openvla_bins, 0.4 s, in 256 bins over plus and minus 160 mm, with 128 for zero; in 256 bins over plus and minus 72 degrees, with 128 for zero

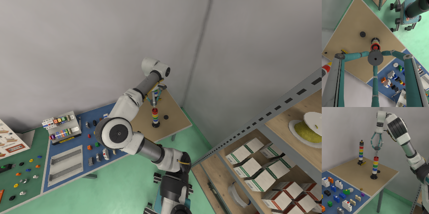R -52 -37 784, 0 60 80, -79 49 -37, 45, tips 0 -28 198, 25 14 199, -25 14 199. Base. Head -74 53. Camera 948, 0 -60 -80

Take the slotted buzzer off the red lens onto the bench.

81 134 162 128 128 128 43 128 128 128 128 128 128 128 128 128 128 128 128 128 128
